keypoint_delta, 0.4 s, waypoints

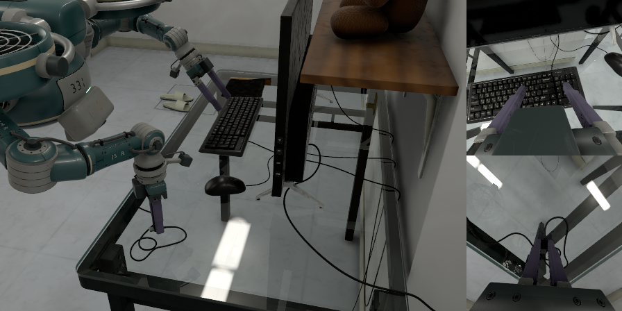R -178 686 787, 1 100 -1, 43 -1 -90, 14. L -38 592 1253, 59 79 -18, -29 0 -96, 80. Camera 713, 0 53 85, 100 1 0

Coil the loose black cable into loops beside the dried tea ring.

R478510503503500488495501516 L500500500500500500500500500
